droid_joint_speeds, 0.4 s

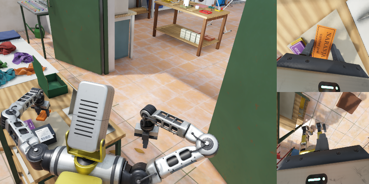R joints 150 59 -117 132 -52 91 66, 272 -210 243, 0 0 -100, 0 -100 0, 0. L joints 102 59 -113 58 -82 69 1, 551 517 84, 23 7 -97, 6 -100 -6, 56. Torso joints 360. Base. Camera -575 -283 1114, 83 12 -55, 18 -98 6

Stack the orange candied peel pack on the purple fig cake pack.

[0.00, 0.00, 0.00, 0.00, 0.00, 0.00, 0.00, 1.00, 0.26, 0.49, -0.07, 0.48, -0.36, 0.20, 1.32, 0.55, 0.000, 0.000, 0.000, 0.000]
